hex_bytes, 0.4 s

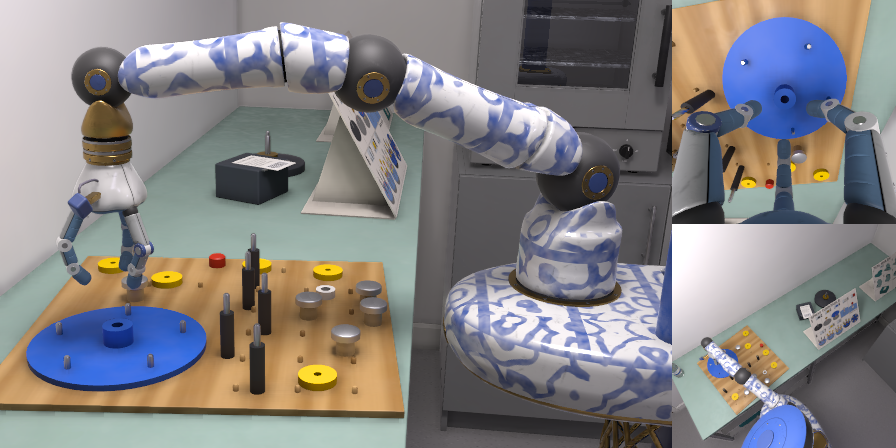R -281 407 1007, -1 100 -1, -79 0 61, 58, tips 0 -37 147, 32 19 146, -32 18 147. Base. Camera 530, 1 32 95, 100 -2 0

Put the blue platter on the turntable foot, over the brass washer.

7FD80F86A8037FF6D6A748008458067D17E880183E7D97FF8007FC800
